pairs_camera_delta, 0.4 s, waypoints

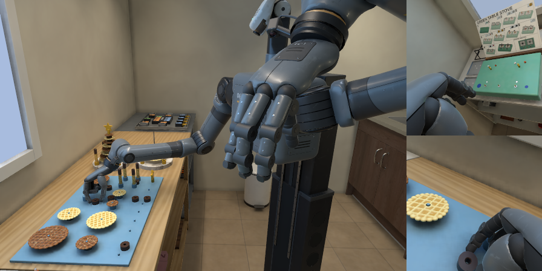R -428 251 1085, 4 100 -4, -100 4 -2, 13, tips 17 25 124, 25 66 125, 6 43 74, -13 40 66. L 83 17 346, -1 95 30, 73 -20 66, 96, tips 17 13 122, 29 -106 123, 6 -107 125, -18 -107 121. Base. Camera 596, 1 -95 -30

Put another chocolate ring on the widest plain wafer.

R: position x=+0 y=+1 z=+0 rotation rx=+0.0 ry=+0.0 rz=+0.0 grip=-13 thumb thumb_x=+1 thumb_y=+9 thumb_z=-2 index index_x=-1 index_y=-9 index_z=-3 middle middle_x=+0 middle_y=+0 middle_z=-5 ring ring_x=+0 ring_y=+0 ring_z=-5 | L: position x=+0 y=+0 z=+0 | base forward=+0 left=+0 turn_left=+0.0
